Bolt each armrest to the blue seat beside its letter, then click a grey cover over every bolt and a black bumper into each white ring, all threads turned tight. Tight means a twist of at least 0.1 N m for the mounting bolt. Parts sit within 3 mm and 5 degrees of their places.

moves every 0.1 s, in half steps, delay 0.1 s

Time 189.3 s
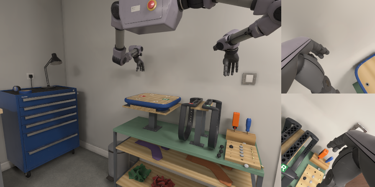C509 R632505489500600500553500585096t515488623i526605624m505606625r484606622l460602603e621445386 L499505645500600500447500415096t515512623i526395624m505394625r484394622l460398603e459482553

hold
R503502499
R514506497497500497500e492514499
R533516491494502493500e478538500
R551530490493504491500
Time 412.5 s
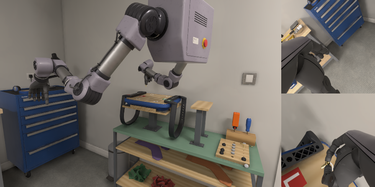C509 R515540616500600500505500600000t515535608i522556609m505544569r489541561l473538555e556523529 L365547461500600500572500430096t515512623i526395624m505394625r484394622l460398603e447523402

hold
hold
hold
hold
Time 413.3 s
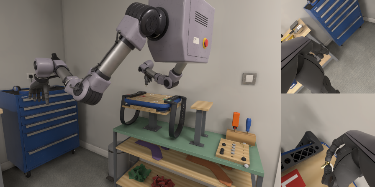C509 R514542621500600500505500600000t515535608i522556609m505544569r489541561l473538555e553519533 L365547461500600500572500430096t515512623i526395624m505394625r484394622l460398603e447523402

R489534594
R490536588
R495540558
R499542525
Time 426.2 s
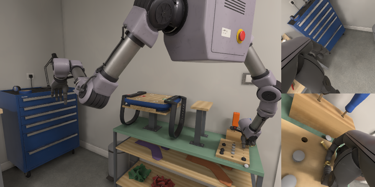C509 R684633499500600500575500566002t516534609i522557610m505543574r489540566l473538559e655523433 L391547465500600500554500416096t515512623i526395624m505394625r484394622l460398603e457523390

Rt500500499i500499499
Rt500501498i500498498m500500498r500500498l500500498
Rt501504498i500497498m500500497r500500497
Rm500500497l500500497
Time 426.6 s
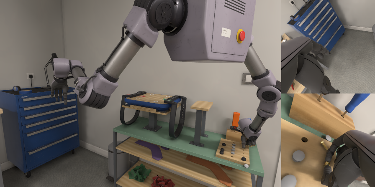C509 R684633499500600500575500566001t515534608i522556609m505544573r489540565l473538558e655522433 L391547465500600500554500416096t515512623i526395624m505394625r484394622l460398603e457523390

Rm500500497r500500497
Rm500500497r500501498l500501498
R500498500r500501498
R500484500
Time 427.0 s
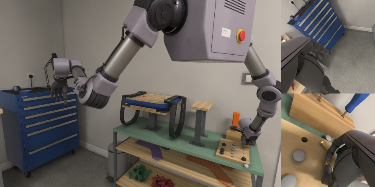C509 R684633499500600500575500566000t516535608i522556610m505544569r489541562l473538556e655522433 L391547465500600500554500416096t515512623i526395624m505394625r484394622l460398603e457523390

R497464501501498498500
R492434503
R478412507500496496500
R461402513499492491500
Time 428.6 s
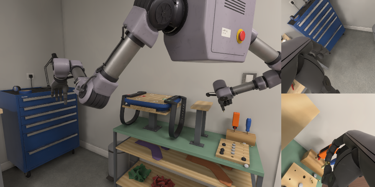C509 R644564513528596501551484584000t516534608i522555610m505544568r489541561l473539555e676498441 L391546465500600500554500416096t515512623i526395624m505394625r484394622l460398603e457523390

R422430547496484500500
R418444556495482507500
R416460562493482512500
R412470567492480516500
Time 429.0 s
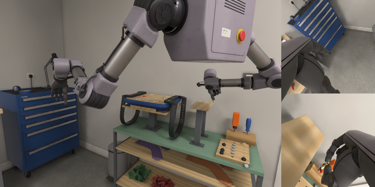C509 R627551523526597501541488590000t516534608i522555610m505544568r489541561l473539555e664514447 L391547465500600500554500416096t515512623i526395624m505394625r484394622l460398603e458523390

R411480569494480517500
R411488569494480517500
R409492570491480518500
R411492569492480516500
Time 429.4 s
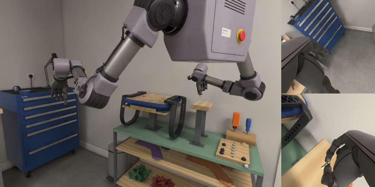C509 R607547537514599498528498596000t516534608i522555610m505544568r489541561l473539555e641529457 L391547465499600500554500416096t515512623i526395624m505394625r484394622l460398603e458523390

R409492568492480516500
R408494567490480515500
R413494565491482513500
R423494556493484512500
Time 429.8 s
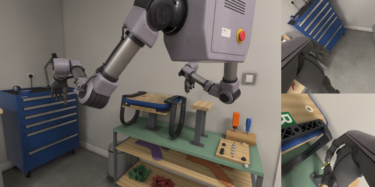C509 R588546551503600491514508599000t516534608i522555610m505544568r489541561l473539555e617533470 L391547465500600500554500416096t515512623i526395624m505394625r484394622l460398603e458523390

R438496543495486509500
R465498523
R488500508499498502500
hold
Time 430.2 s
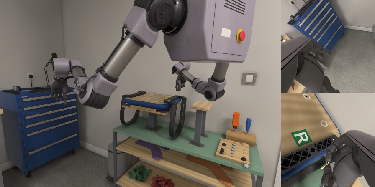C509 R576545559499599487505513599000t516534608i522555610m505544568r489541561l473539555e608532476 L391546466500600500554500416096t515512623i526395624m505394625r484394622l460398603e457523390

hold
hold
hold
B504499503
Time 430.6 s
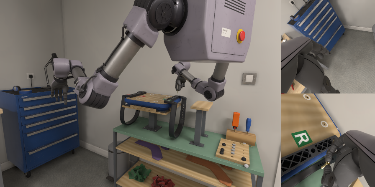C509 R577545559499599488505512599000t516534608i522555610m505544568r489541561l473539555e608532476 L391547465500600500554500416096t515512623i526395624m505394625r484394622l460398603e457523390

B515496512
B530492525
B543488536
B552486543
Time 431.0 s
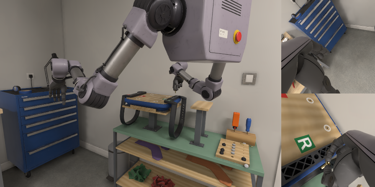C509 R567545567500599488501512599000t516534608i522555610m505544568r489541561l473539555e600532489 L386547465500600500558500419096t515512623i526395624m505394625r484394622l460398603e455523394

B556485546
B555486545
B546488539
B535491530
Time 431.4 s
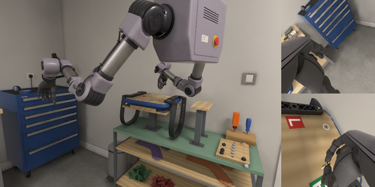C509 R537545589501599488488512599000t516534608i522555610m505544568r489541561l473539555e580532515 L370546465500600501568501427096t515512623i526395624m505394625r484394622l460398603e449523402

B519494517
hold
hold
hold
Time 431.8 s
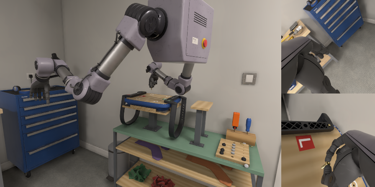C509 R526545595502599488484513598000t516534608i522555610m505544568r489541561l473539555e575532521 L366547463500600500571500430096t515512623i526395624m505394625r484394622l460398603e447523404

hold
hold
hold
R485500501502494501500
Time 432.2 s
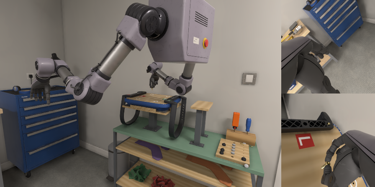C509 R527545594502599488484512598000t516534608i522555610m505544568r489541561l473539555e576532520 L366547463500600500571500430096t515512623i526395624m505394625r484394622l460398603e447523404

R464502503502486501500
R440504507503476503500
R422504508505470504500
R411504508507468503500
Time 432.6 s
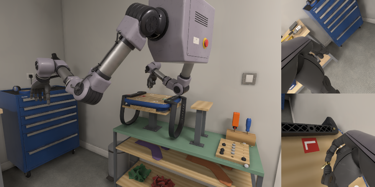C509 R518545596502599490472510595000t516534608i522555610m505544568r489541561l473539555e566531519 L366547463500600500571500430096t515512623i526395624m505394625r484394622l460398603e447523404

R403504507507464503500
R400506509507462503500
R402510509509464504500
R405514508509466504500
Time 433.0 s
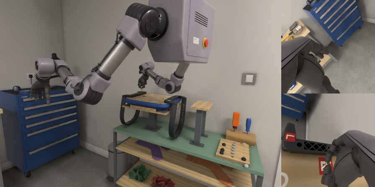C509 R498547597502600495448505585000t516534608i522555610m505544568r489541561l473539555e551528519 L366547463500600500571500430096t515512623i526395624m505394625r484394622l460398603e447523404

R412520505509468504500
R445528503506480502500
R476536501504490501500
R496526500
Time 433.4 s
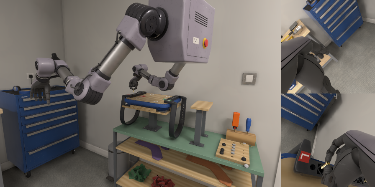C509 R483551598501600500433501574000t516534608i522555610m505544568r489541561l473539555e544525518 L366546463500600500571500430096t515512623i526395624m505394625r484394622l460398603e447523404

R500512500
hold
hold
hold
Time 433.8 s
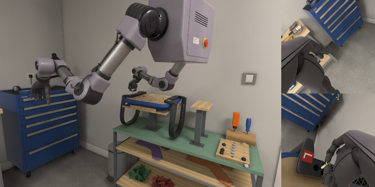C509 R482554598500600501432499574000t516534608i522555610m505544568r489541561l473539555e544526518 L366547463500600500571500430096t515512623i526395624m505394625r484394622l460398603e447523404

hold
hold
R503500499
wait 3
R495508490502500505500
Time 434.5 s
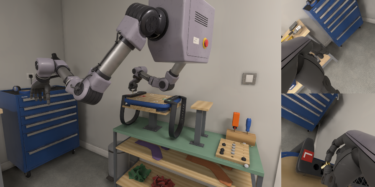C509 R483554598500600501432499574000t516534608i522555610m505544568r489541561l473539555e545526517 L366547463500600500571500430096t515512623i526395624m505394625r484394622l460398603e447523404

R492516482503500508500
R493526484502500505500
R496526494
R497520501
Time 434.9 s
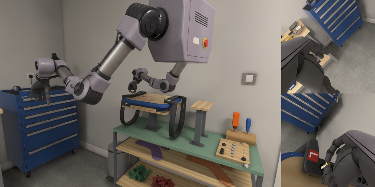C509 R481557596497600503432496574000t516534608i522555610m505544568r489541561l473539555e546528514 L366547463500600500571500430096t515512623i526395624m505394625r484394622l460398603e447523404

R499512502
R499506504
R501504503t500502500i500498499
R502504501t500501500i500499500
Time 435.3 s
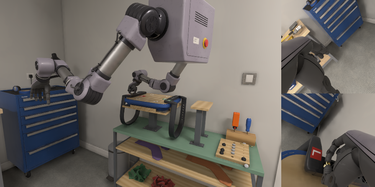C509 R481560596497600503432496574000t516534608i522555610m505544568r489541561l473539555e546528514 L366547463500600500571500430096t515512623i526395624m505394625r484394622l460398603e447523404

R500502500t500499500i500501500
hold
Rt500499500i500501500
Rt500499500i500501500
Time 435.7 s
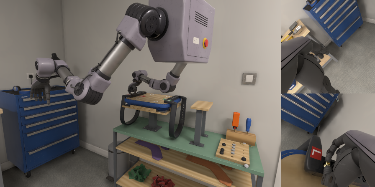C509 R481560596497600503432496574002t515533609i522556610m505544568r489541561l473539555e546528514 L366547463500600500571500430096t515512623i526395624m505394625r484394622l460398603e447523404

Rt500497500i500503500
Rt501495500i501506500m500500502r500500502l500500501
Rt500496500m500500504r500499503l500499503
Rt500499500m500500504r500499504
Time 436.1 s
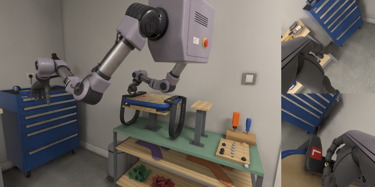C509 R481560596497600503432496574008t516529608i522560610m505543569r489541562l473539556e546528514 L366547463500600500571500430096t515512623i526395624m505394625r484394622l460398603e447523404

Rt500501500m500500503l500499503
Rm500500502r500500502
Rt500501500
Rm500500501
hold
R500498500
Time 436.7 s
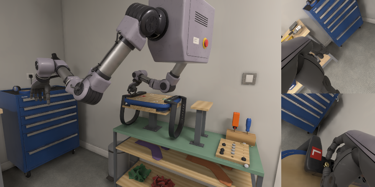C509 R481560596497600503432496574009t516530608i522563610m505543574r489540566l473537559e546528514 L366547463500600500571500430096t515512623i526395624m505394625r484394622l460398603e447523404

R500486500
R500472500
R500458500
R500454500
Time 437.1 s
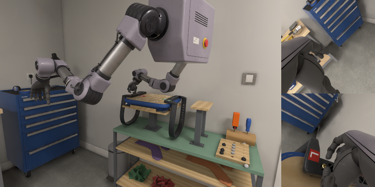C509 R481555596497600503432496574009t516530608i522563610m505543574r489540566l473537559e545528514 L366547463500600500571500430096t515512623i526395624m505394625r484394622l460398603e447523404

R500470500
R500490500
hold
hold
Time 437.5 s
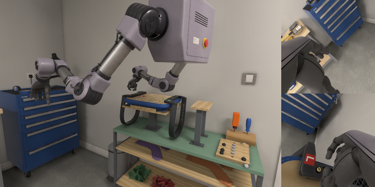C509 R481551596497600503432496574009t516530608i522563610m505543574r489540566l473537559e545527515 L366547463500600500571500430096t515512623i526395624m505394625r484394622l460398603e447523404

hold
Rt500498504i500505505m500500504r500500501
Rt499487512i501518514m500501520r500498514l500498506
Rt499473516i503533515m500522542r500507537l500501527
Rt500464510i503533508m500555545r497544553l496525546
Rt501472503i502524500m500554529r495561541l489557539
